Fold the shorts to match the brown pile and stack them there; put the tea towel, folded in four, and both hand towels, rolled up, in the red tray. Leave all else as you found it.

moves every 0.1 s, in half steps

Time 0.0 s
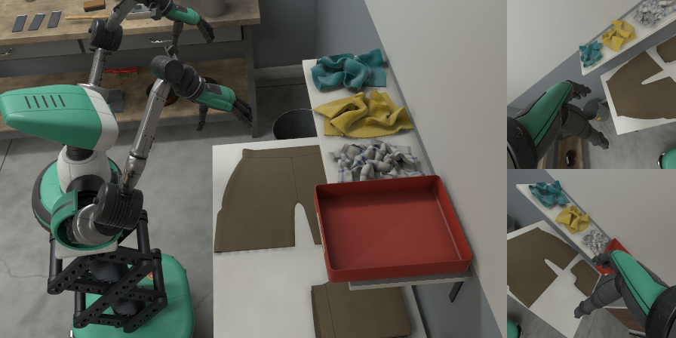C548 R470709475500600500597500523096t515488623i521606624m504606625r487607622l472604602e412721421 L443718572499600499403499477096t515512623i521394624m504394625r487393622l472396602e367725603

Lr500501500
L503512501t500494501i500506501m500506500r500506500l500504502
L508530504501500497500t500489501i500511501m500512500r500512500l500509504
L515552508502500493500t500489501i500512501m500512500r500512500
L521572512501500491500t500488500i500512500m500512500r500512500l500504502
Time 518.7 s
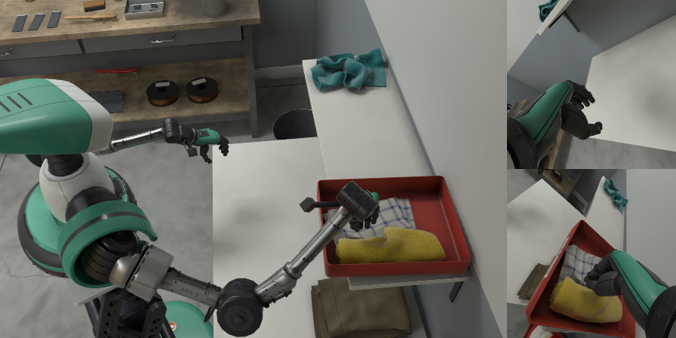C548 R547744420515599492515506599000t513543624i521549625m504550625r488547622l472549609e480743368 L452813544512599506413514452043t515482624i521424625m504424625r488424621l473422610e341778520

R495448523515510493500
R493450523515512495500t503505499i500499500m500499500r500504500l500504500
R493452523515516495500
R491452524515518495500t503504499l500503500
R490454527515520495500t502501500i499500500m500500499
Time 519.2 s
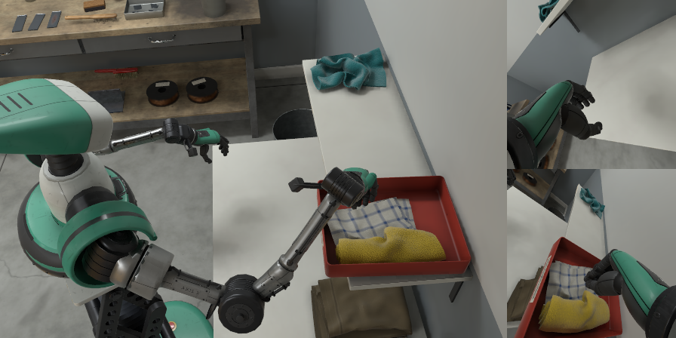C548 R545731427520598503529492595000t513543624i521550625m504550626r488551622l473553609e481742369 L452813544512599506413514452043t515482624i521424625m504424625r488424621l473422610e341778520

R490458527515520495500
R491468522511516496500i500500499
R492478515508510497500t502502499
R496488508506504498500
hold
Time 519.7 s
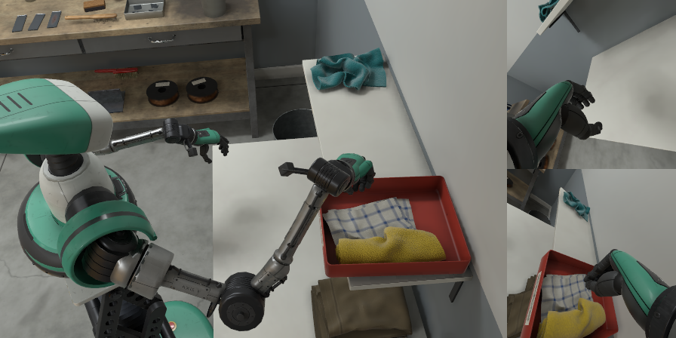C548 R544724431523597508538483591000t513542625i521549625m504551625r488551622l473553609e481743371 L452813544512599506413514452043t515482624i521424625m504424625r488424621l473422610e341778520

R500500500500500500500
Rt502503499
Ri500502500
hold
Rt501503499i501502500
Rm501499500
hold
hold
Rt501502499m500499500
hold
hold
Rt501503499
Rt501504499
hold
hold
Rt501503499
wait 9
Ri501503501
hold
Ri501503500
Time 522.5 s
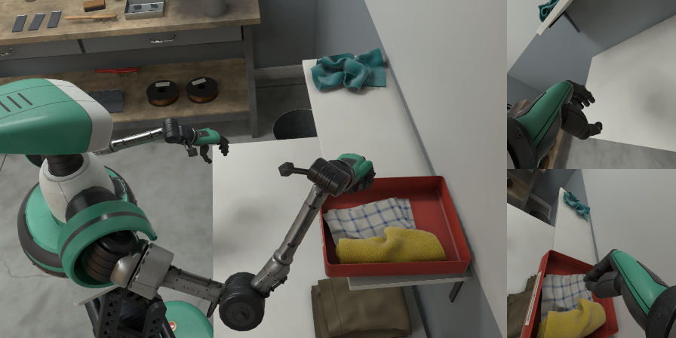C548 R544724431523597508538483591000t513541624i522549625m504550625r488551622l473553609e481743371 L452813544512599506413514452043t515482624i521424625m504424625r488424621l473422610e341778520

hold
Ri500502500
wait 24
B500502499
Ri501503500 B501507497
B501513494
B502519491
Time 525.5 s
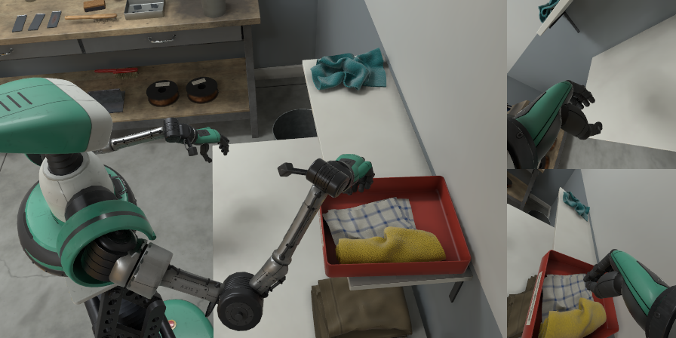C548 R543725431523597509539483591000t513541624i522549625m504550625r488551622l473553609e480743373 L452813545512599507413514453043t515482624i521424625m504424625r488424621l473422610e340778523

B503526488
B504532485
B504536483
B505541481
B506546478
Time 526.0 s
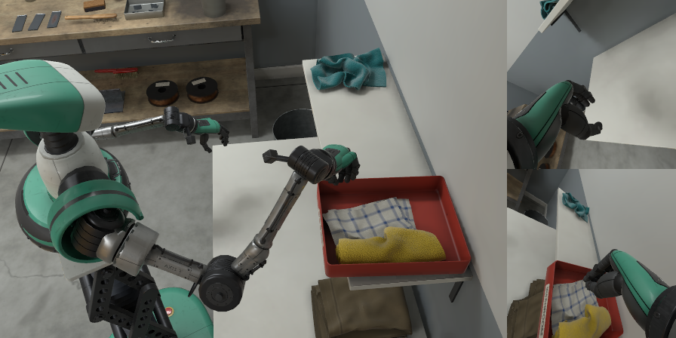C548 R536724439523597507543483589000t513541624i522549625m504550625r488551622l473553609e469743384 L451813557513599506411514457043t515482624i521424625m504424625r488424621l473422610e339778542

B506550476
B506554474
R497498505 B507557473
B508560472
B508561471
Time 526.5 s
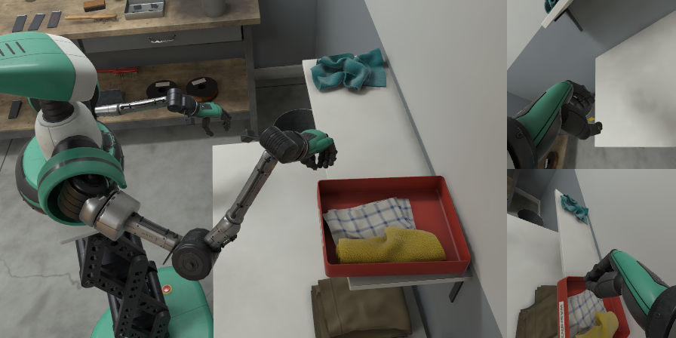C548 R525724451524597505551483584000t513541624i522549625m504550625r488551622l473553609e453743403 L452813577513599505407514466043t515482624i521424625m504424625r488424621l473422610e339778573

B508563470
B508563470
B508564470
B508563470
B508562471
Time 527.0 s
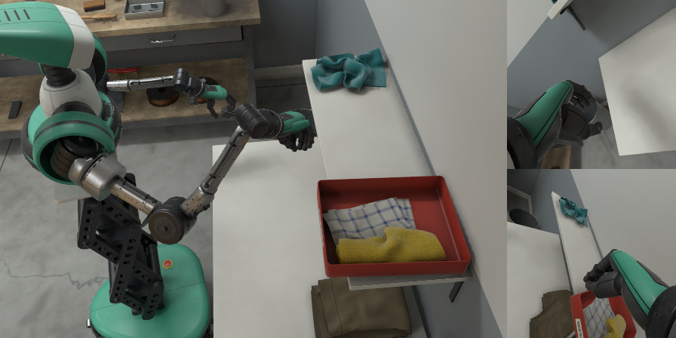C548 R513724469524597502562483577000t513541624i522549625m504550625r488551622l473553609e437743428 L456813603514599503404514478043t515482624i521424625m504424625r488424621l473422610e343778610

B508560472
B507558473
B507555474
B507552475
B506548477
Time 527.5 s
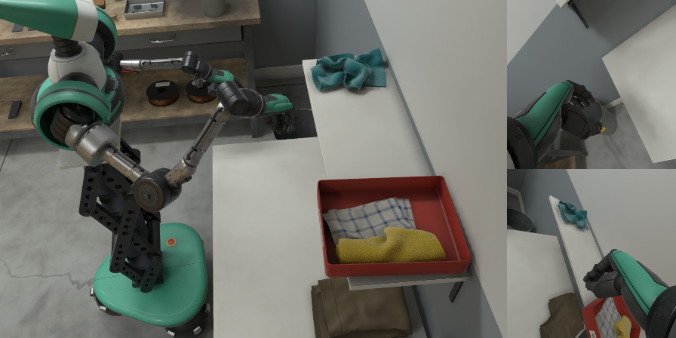C548 R505724485524597499569483570000t513541624i522549625m504550625r488551622l473553609e426743452 L462813624514599501402514487043t515482624i521424625m504424625r488424621l473422610e350778642

B505543480
B504538482
B504533484
B503528487
B503522490
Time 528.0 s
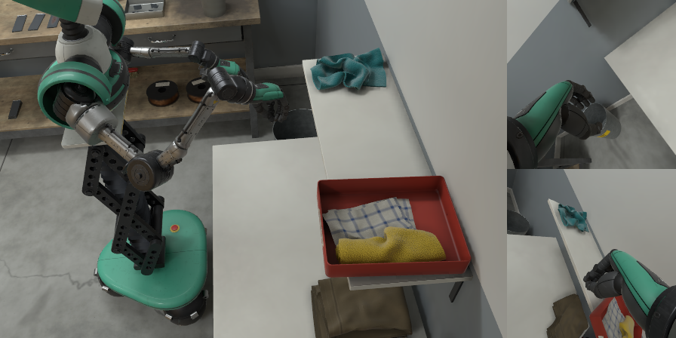C548 R501724495524597498573483566000t513541624i522549625m504550625r488551622l473553609e419743468 L466814636514599500401514493043t515482624i521424625m504424625r488424621l473422610e356778663

B502516493
B501509495
hold
hold
hold
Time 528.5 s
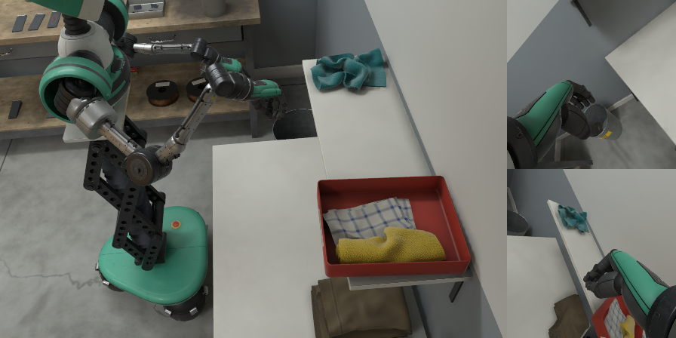C548 R500724498524597497574483565000t513541624i522549625m504550625r488551622l473553609e418743471 L468813640514599500401514495043t515482624i521424625m504424625r488424621l473422610e358778667

hold
hold
hold
hold
hold
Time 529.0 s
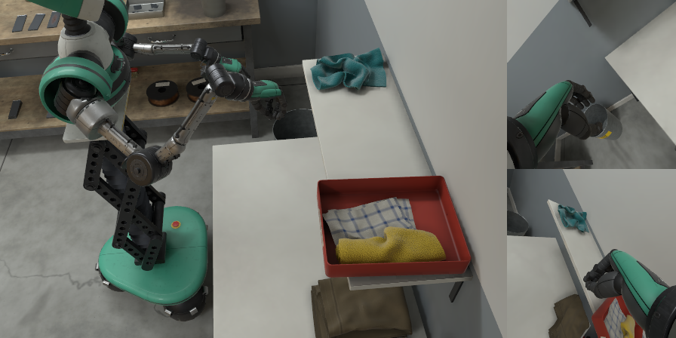C548 R500724498524597497574483565000t513541624i522549625m504550625r488551622l473553609e418743471 L468814640514599500401514495043t515482624i521424625m504424625r488424621l473422610e358778667

hold
R504502505504502499500t500502498i502505501 L500482494501500496500t500497500i500503500m500503500r500503500l500501500
R507504515505504496500t500495500i501510502m500505500r499506501l499506501 L501464491500502494500t500496500i500504500m500505500r500504500l500503500
R510508524508506493500t500485500i502517502m500513500r500513501l499513501 L504446486501502489500i500504500m500504500
R515512531510508492500t500479501i500524501m500516501r500516500l499518500 L507434483499504485500t500496500i500501500m500501500l500503500
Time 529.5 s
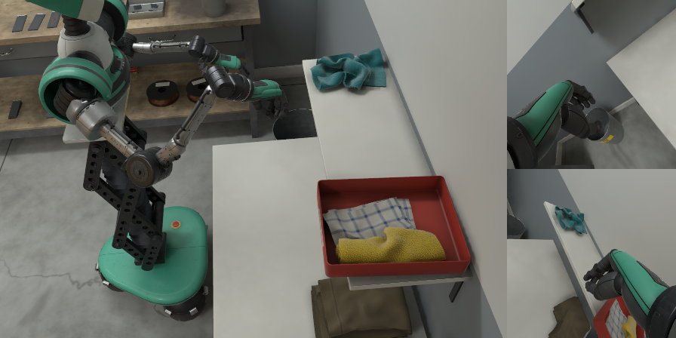C548 R502725501527596501576479562004t513537624i523555627m504555625r487556622l472558610e418745472 L469807638519598501402519496036t515479624i521428625m504428625r488427621l473424610e358778667

R515514533512510492500i500518499m500511499l500511499 L509428478499504485500t500499500i500501500m500501500l500500499
R514514535512510492500t501491500i499510499m500510500r500508499l501507499 L513428477501504485500t500497500i500501500l500501500
R514514535512508492500t501498500i499503499r500506500l501505499 L518430477501504483500t501493499i500504500m500503500
R515516537512508492500i499500499 L520434477499504484500t500501500i500501500m500500501
R513518540512510492500m500502500 L522434478499504485500m500499500l500501500
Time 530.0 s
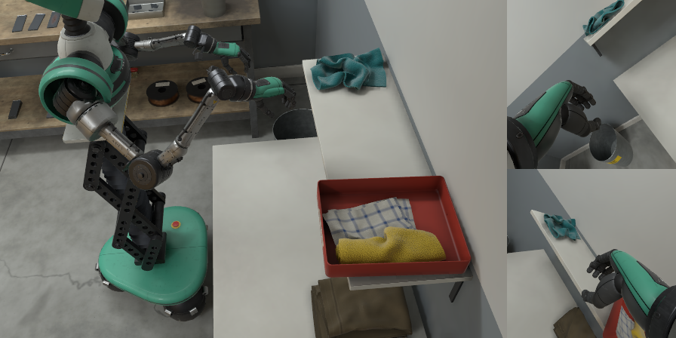C548 R506729510534594509579467552036t514521624i522573626m504571625r488571622l473573609e416752476 L473788632533594500406533500028t515473624i521430625m504430625r488428621l473426610e362778667

R513518540509510490500i499499500 L522436478499504485500
R513518540508510491500t501501500 L526436476500504487500i500499500
R512520540508508491500 L532436476500504487500
R510522543508508491500t501501500i499499500 L540436476498504488500
R508524544508510491500 L545438476499506490500
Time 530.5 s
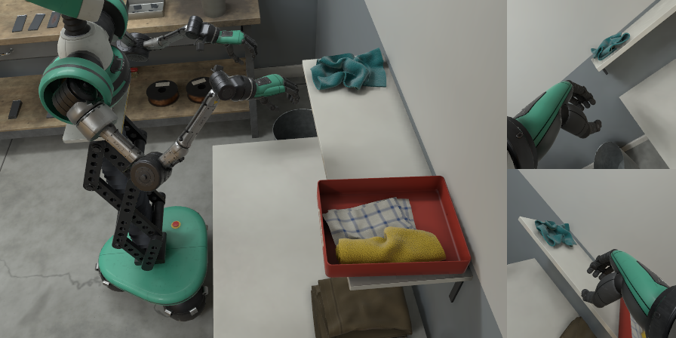C548 R509734522542590513580457542035t515522624i521572626m504571625r488572622l473574609e415759481 L482770625544590498410544503034t515478624i521429625m504428625r488428621l473426609e374778664

R509524545508510491500 L549440475499506490500
R512524547508510491500 L549444477498506488500
R512526549506508492500 L552452478498506488500
R513524551506508492500 L554458480500506487500
R515526556506510492500 L555464481499504490500
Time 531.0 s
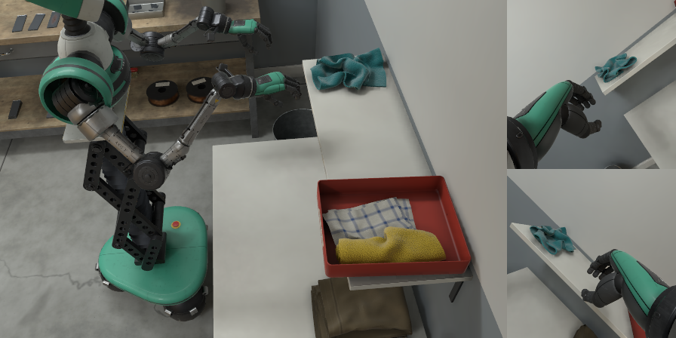C548 R512740533549586515580449533034t515522624i521571626m504571625r488572622l473574609e413766488 L495757620551586495415552507034t515478624i521429625m504428625r488428621l473426609e389775660

R516528560506512492500 L556470483499504492500
R517530564506512494500 L560476484499506492500
R518530566506512494500 L563480485499506492500
R517524556504510494500 L554488490498506494500
R512518540503506495500 L538494494499504496500
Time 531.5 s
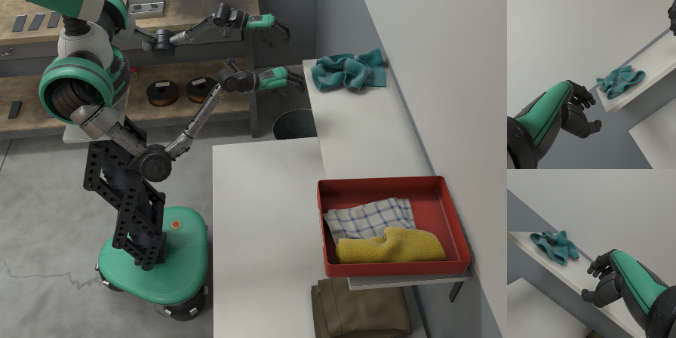C548 R518748551556582514579443520034t515522624i521571626m504571625r488572622l473574609e413772501 L512750616557582492419558511034t515478624i521429625m504428625r488428621l473426609e401770655

R505508521 L520496495
hold
L498500501499500498500
L498500501
R500500500
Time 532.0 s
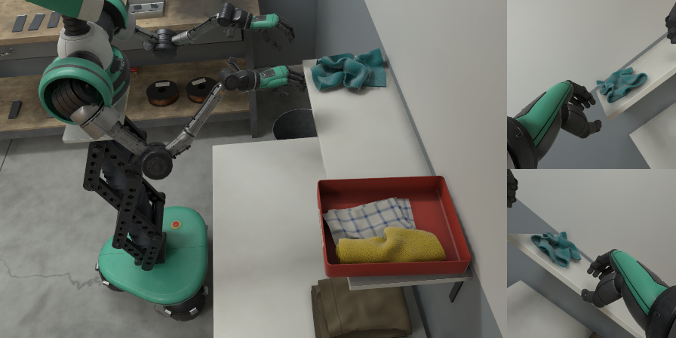C548 R518749553557581514579441519034t515522624i521571626m504571625r488572622l473574609e413772504 L515750615558581491420559512034t515478624i521429625m504428625r488428621l473426609e403770654

hold
hold
R504502507501500497500 L502500499499502498500
R510504516503498495500 L504500499499502496500
R515506526502496493500 L508502497499504492500
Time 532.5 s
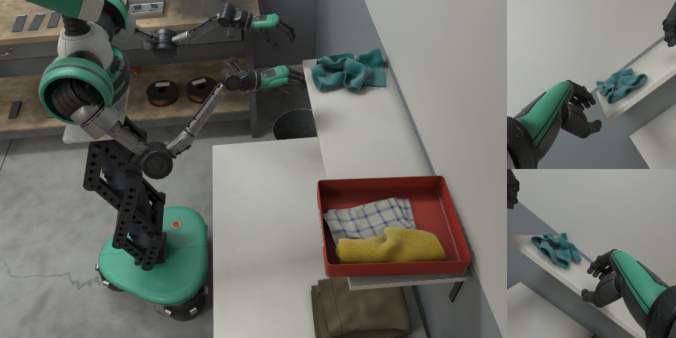C548 R520750555558580515578440519034t515522624i521571626m504571625r488572622l473574609e413772505 L515750615559580490421560512034t515478624i521429625m504428625r488428621l473426609e402770654

R522508533501496491500e507496508 L509504495499506490500
R525510536503496490500e511490501 L510506492499506490500
R527510535503494490500e511490502 L511506490497506491500
R526510533502494489500e511490502 L513506487497506491500
R526510533502494489500e513488502 L514508487499506490500
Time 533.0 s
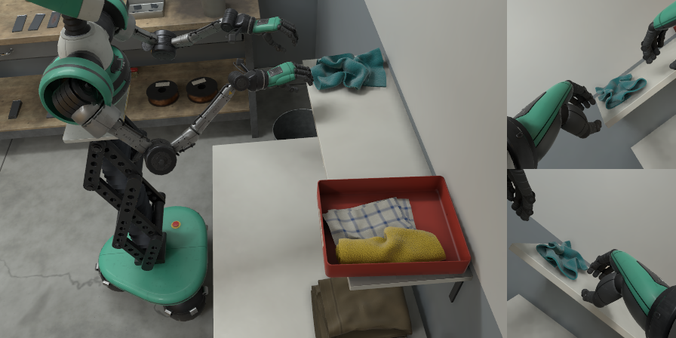C548 R526752564563575519572434521034t515522624i521571626m504571625r488572622l473574609e415770506 L518751613565575486427566515034t515478624i521429625m504428625r488428621l473426609e401771654

R527510531503496490500e515488508 L516508484499508490500
R527510531503496490500e515488512 L516510484497510491500
R530512532504498492500e516484511 L517512482497510492500
R529510530502498493500e519480513 L517512482497510492500
R525508523502498493500e515484512 L515510482498508494500
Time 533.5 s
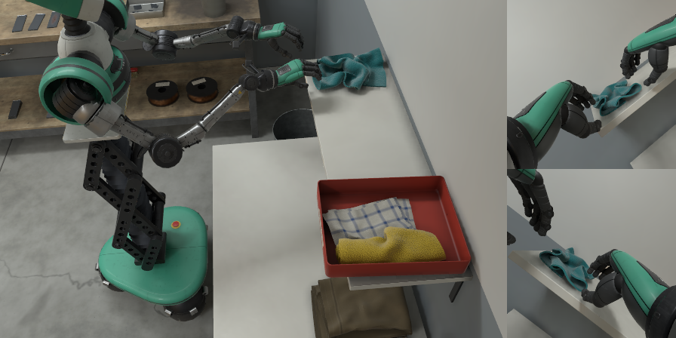C548 R534755573569569523565427522034t515522624i521571626m504571625r488572622l473574609e420766509 L523754608569569478434573520034t515478624i521429625m504428625r488428621l473426609e402770654

R518506515e511490509 L510508486499504496500
R509502508501500497500e506496504 L506504492499502496500
R501500502
hold
hold
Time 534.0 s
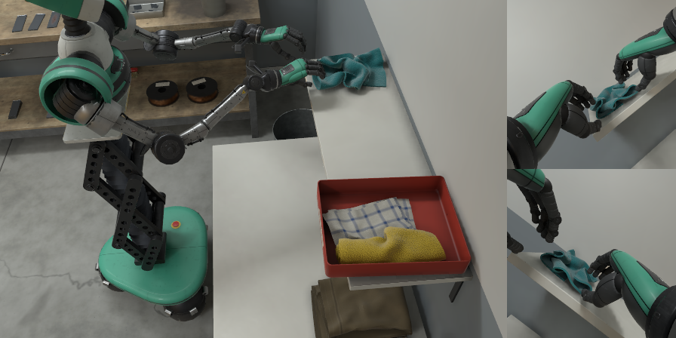C548 R537756576570567523564426521034t515522624i521571626m504571625r488572622l473574609e422765510 L525755606571567476437575521034t515478624i521429625m504428625r488428621l473426609e403770653

hold
hold
L499500498
hold
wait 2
R504498499
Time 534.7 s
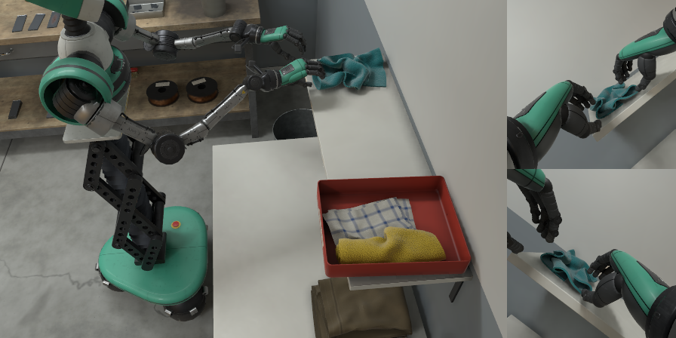C548 R537756576570567523564426521034t515522624i521571626m504571625r488572622l473574609e421765510 L525755606571567476437575521034t515478624i521429625m504428625r488428621l473426609e403770653

R508500499
R513500500
R516500499499502503500
R516498499
R517498501501502502500
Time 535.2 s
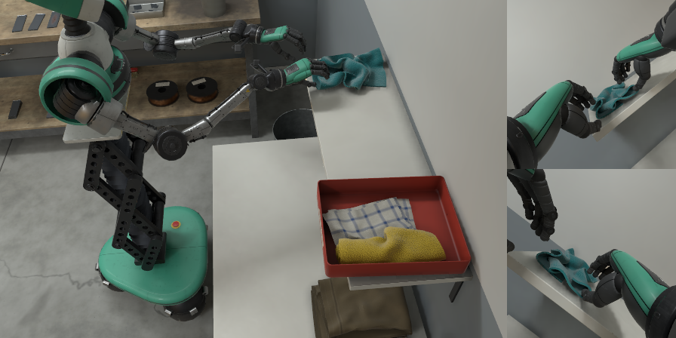C548 R541756575570568522565427521034t515522624i521571626m504571625r488572622l473574609e424762512 L525755606571567476437575521034t515478624i521429625m504428625r488428621l473426609e403770653

R517500501
R516498503
R516500503
R516500503
R516498503499500498500
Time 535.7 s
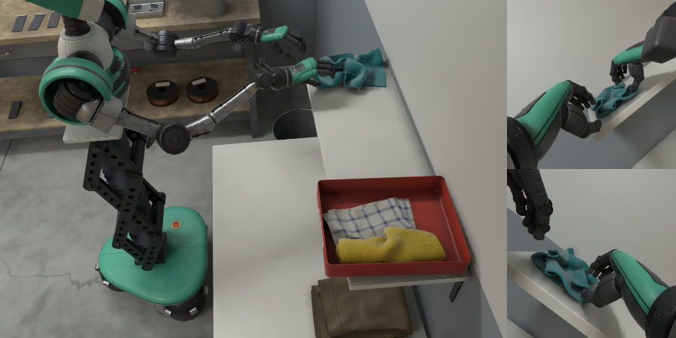C548 R545756576570568522565427520034t515522624i521571626m504571625r488572622l473574609e426759515 L525755606571567476437575521034t515478624i521429625m504428625r488428621l473426609e403770653

R516496503
R511494502
R508496504501500497500
hold
hold
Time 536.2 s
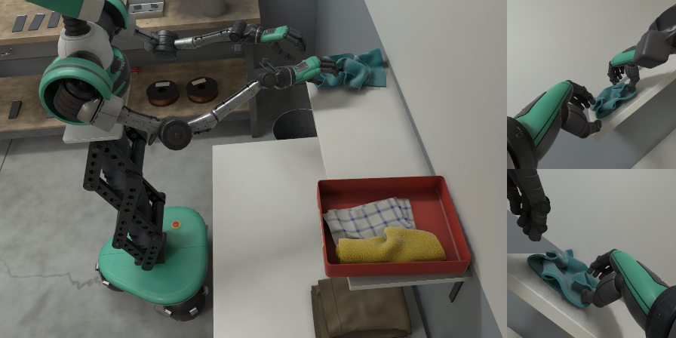C548 R548756577571567523564426520034t515522624i521571626m504571625r488572622l473574609e427757517 L525755606571567476437575521034t515478624i521429625m504428625r488428621l473426609e403770653

hold
hold
R502500499497502510500t500502500i500496500m500497500r500497500l500497500
R504502501494504519500t500504500i500494500m500495500r500494500l500494500
R504502501493504522500i500494500m500495500 L500498500
R501504502495502523500t500504500i500494500m500495500r500494500l500495500
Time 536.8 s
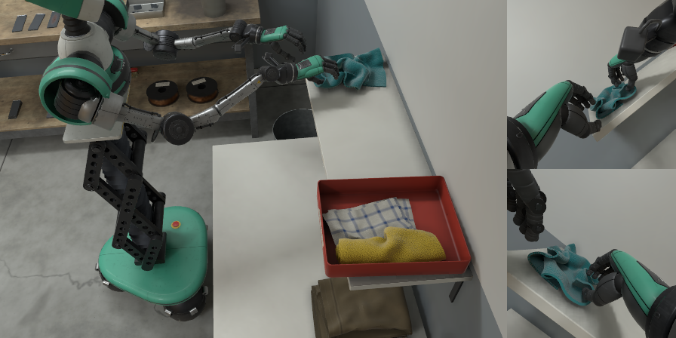C548 R548757577564575519572434521027t515525624i521566626m504567625r488567622l473569609e430753518 L525755606571567476437575521034t515478624i521429625m504428625r488428621l473426609e403770653

R500504500493500523500t500503500i500494500m500495500r500494500l500495500
R500502500493500522500t500503500i500494500m500495500r500494500
R499502498494500521500t500504500i500493499m500495500r500494500l500496500
R497502499496500518500t500504500i500493499m500495500r500494500l500496500
R497500499496500514500t500504500i500494500m500495500r500494500l500496500
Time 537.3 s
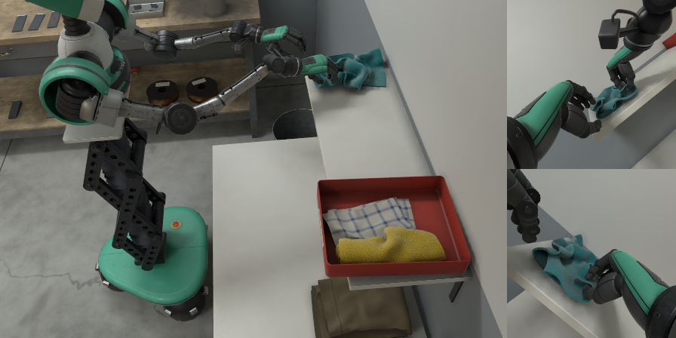C548 R548758577548587514583450525013t515530624i521556625m504560625r488558622l473563609e433745520 L525755606571567476437575521034t515478624i521429625m504428625r488428621l473426609e403770653

R496502499498500511500t500504500i500496500m500495500r500494500l500496500
R496502499498500507500t500504500i500495500m500495500r500494500l500496500
R497500499497500505500t500504500i500495499m500495500r500494499l500496500
Rt500505500i500495499m500495500r500494499l500496500
Rt500505500i500496499m500495500l500496500
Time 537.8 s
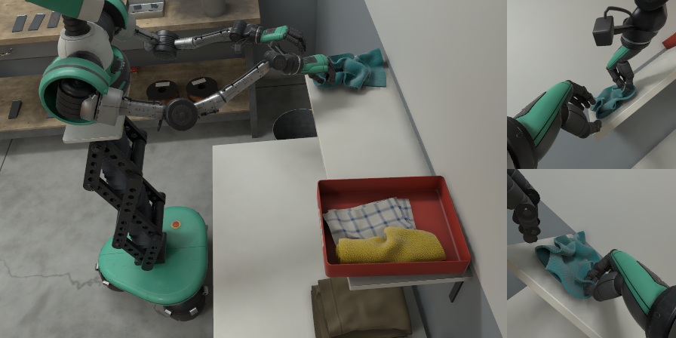C548 R547759577542590512586456526001t515535625i521551626m504551626r487548621l473556609e434743521 L525755606571567476437575521034t515478624i521429625m504428625r488428621l473426609e403770653

R500500500t500506500m500495500l500496500
Rt500507500m500496500l500496500
Rt500508499l500496500
Rt500508497i500495498m500497498l500496500
Rt501514495i499492497m500494497
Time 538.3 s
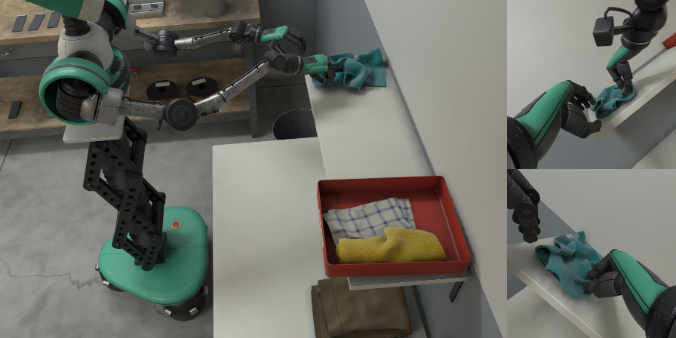C548 R547759577542590512586456526000t515536625i522550626m504549626r487547621l472550609e434743521 L525755606571567476437575521034t515478624i521429625m504428625r488428621l473426609e403770653

Rt501519493i499489495m501493496
hold
Rm501494497
R497496497501500497500 L501500496500502500500
R494492494 L502500489500504500500
R490488489503500495500i497489496 L504502482500504500500
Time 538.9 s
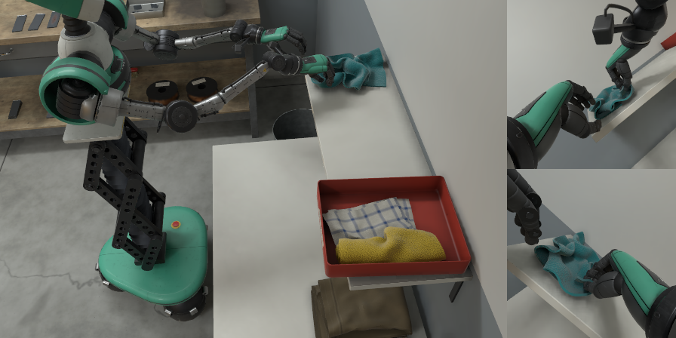C548 R546758576543589513586455525000t516538625i523550625m504548626r487547621l473549609e434744520 L525755605570567475437574522034t515478624i521429625m504428625r488428621l473426609e404770653

R487486487502500493500 L509502476500506500500
R486488484501500491500 L510502473500506500500
R488492483501500491500 L510504473500506500500
R487494481502500493500 L510504473500504500500
R487494481502498493500 L510504473
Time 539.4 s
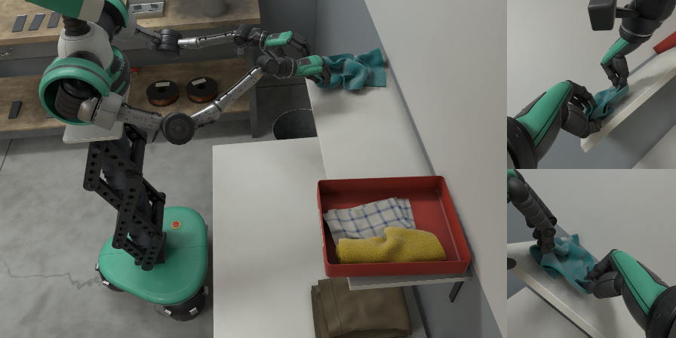C548 R544755572549586514582449525000t515537625i521549625m504548626r487547621l473549609e431750513 L528756599569567472438574524034t515478624i521429625m504428625r488428621l473426609e407768651

R487496479502498493500e489514468 L510502473500502500500
R489498479502498493500 L510504473500504500500
R489500479503498495500 L511504475
R489500479503498495500 L511504475500502500500
R490498482503500495500 L510502480500502500500
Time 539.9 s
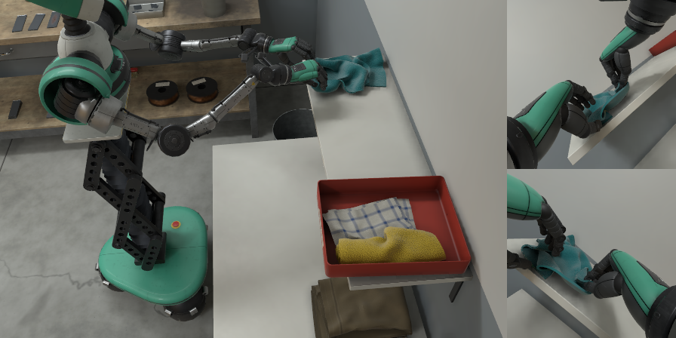C548 R541755567554583517579444525000t515537625i521549625m504548626r487547621l473549609e428754505 L531757592568567471438574526034t515478624i521429625m504428625r488428621l473426609e410766646

R493498485503500495500 L507502483
L503502490
R499500496
hold
hold
hold
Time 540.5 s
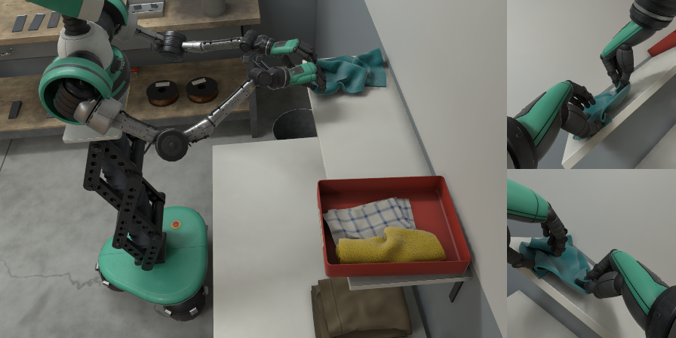C548 R540755564556581518577441524000t515537625i521549625m504548626r487547621l473549609e427755503 L532758589568567470438574526034t515478624i521429625m504428625r488428621l473426609e411766644

hold
L500498500e505486520
Le511472539
L500496500e513464544
Le513462540
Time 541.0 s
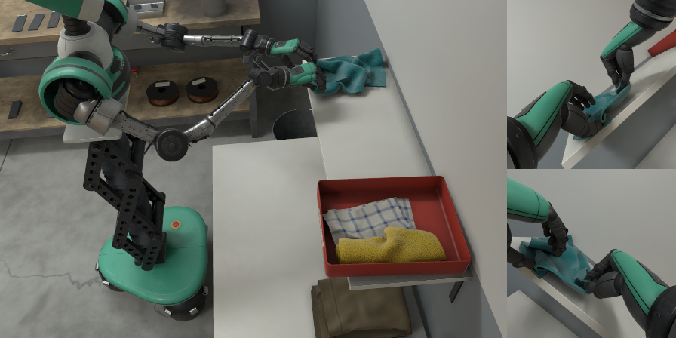C548 R540755564556581518577441524000t515537625i521549625m504548626r487547621l473549609e427756503 L532758589568567470438574526034t515478624i521429625m504428625r488428621l473426609e413761650

L500496500499502498500e512460536
Le511460532
Le512460528
L497500499t500503500i500496500m500497500r500497500l500496500e510466522
L492498503500498500500t500509500i500491500m500491500r500491500l500491500e499488515
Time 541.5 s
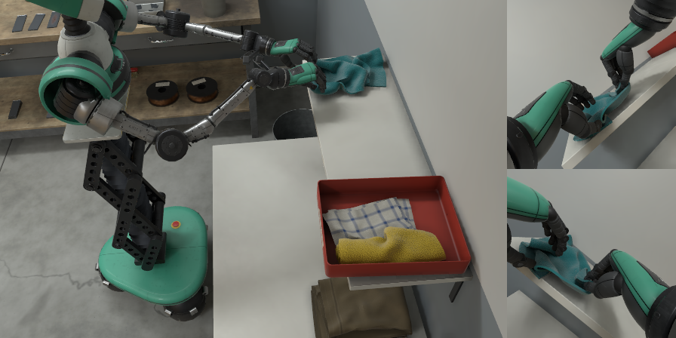C548 R540755564556581518577441524000t515537625i521549625m504548626r487547621l473549609e427755503 L532758589568567470439575526037t515479624i521427625m504427625r488426621l473424610e416751658

R497498499 L485498505499496498500t500514500i500486500m500486500r500487500l500486500e488512508
R495496497499502498500 L476498510498492494500t500515500i500486500m500485500r500486500l500486499e477530506
R494498494 L468500511497490492500r500490500
R490498491501502497500 L465500510497490492500
R487500487501504496500 L466502505497488492500m500499500
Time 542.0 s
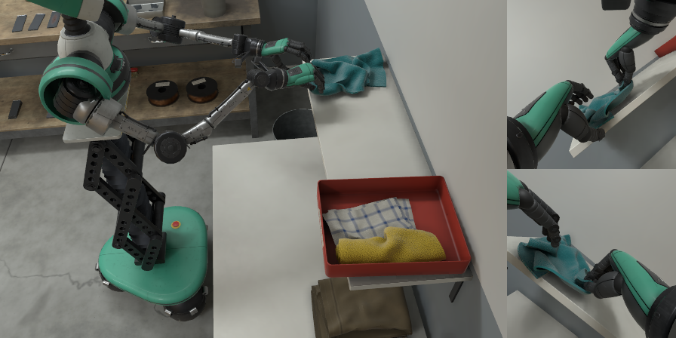C548 R538754563558580517577440523000t515537625i521549625m504548626r487547621l473549609e426757502 L525757591574562474441578520069t515495624i521411625m504411625r488410622l473409608e410758660

R482500485502506493500 L465504503497488491500
R477502482502506493500 L465506501496486489500
R472502480502508493500 L464506500496486489500
R468502479501508491500 L465508497496486489500
R469504477501508491500 L468510498498486488500
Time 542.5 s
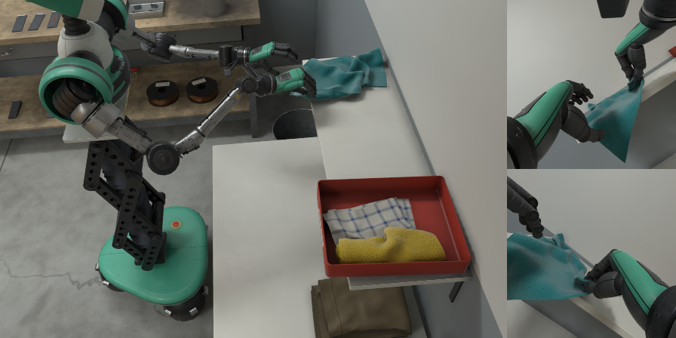C548 R531755557564575514573434517000t515537625i521549625m504548626r487547621l473549609e420764498 L516759591583554482448584511070t515496624i521411625m504411625r488410622l473408608e399773654

R471506478502508493500 L470510498498488488500
R472506480502508493500 L473508496498488488500
R474506479500506494500 L475510496499490490500e466530467
R474508479500506494500 L477510495499490490500e470524474
R474508479500506494500 L479510494499490490500e474520473
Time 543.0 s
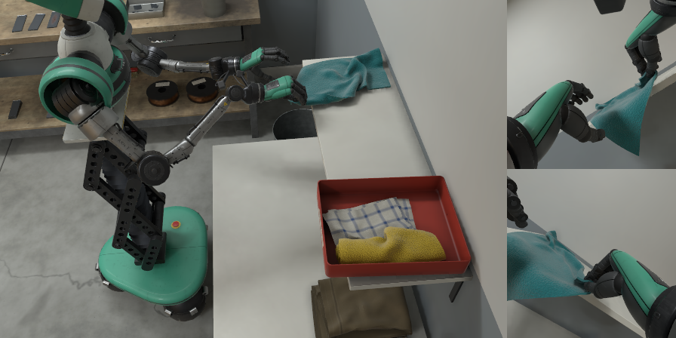C548 R524757551570571511570429511000t515537625i521549625m504548626r487547621l473549609e412770495 L509761591589544490456590505070t515496624i521411625m504411625r488410622l473408608e389782645

R478508484501504496500 L483510493499492492500e479516475
R486506490501504497500 L489506493500494494500
R494504494 L495504497
hold
hold
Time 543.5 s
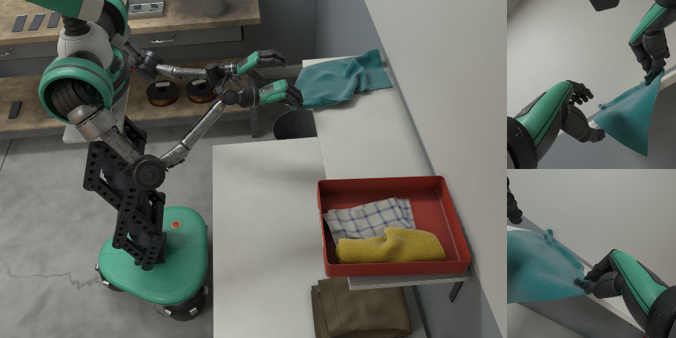C548 R522757549571570509569428509000t515537625i521549625m504548626r487547621l473549609e408773493 L507762590591541493459591503070t515496624i521411625m504411625r488410622l473408608e385784641

hold
hold
hold
hold
hold
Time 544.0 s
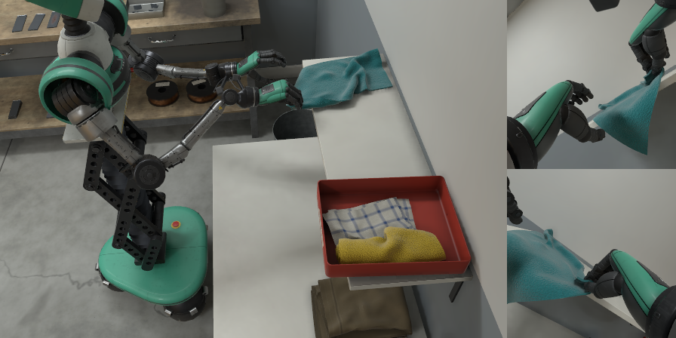C548 R522758549571570509569428509000t515537625i521549625m504548626r487547621l473549609e408773493 L507762590591541493459591503070t515496624i521411625m504411625r488410622l473408608e385784641

hold
hold
hold
hold
hold
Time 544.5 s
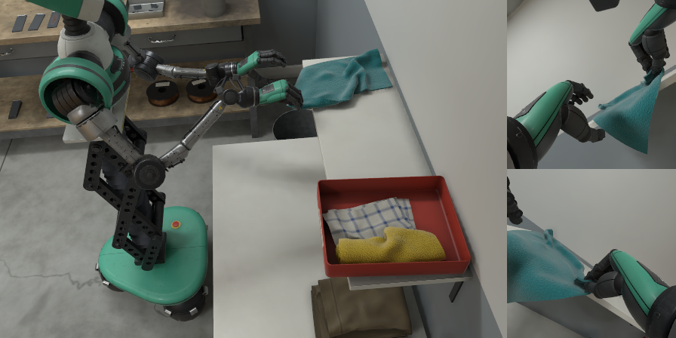C548 R522758549571570509569428509000t515537625i521549625m504548626r487547621l473549609e408773493 L507762590591541493459591503070t515496624i521411625m504411625r488410622l473408608e385784641

hold
hold
hold
hold
hold
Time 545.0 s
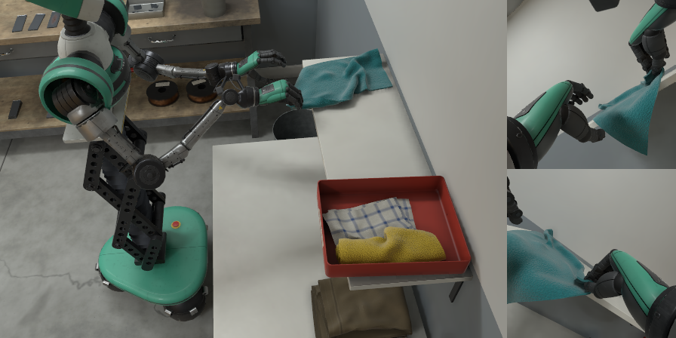C548 R522758549571570509569428509000t515537625i521549625m504548626r487547621l473549609e408773493 L507762590591541493459591503070t515496624i521411625m504411625r488410622l473408608e385784641

hold
hold
hold
hold
R500498500e504502494 L500498500e502506499
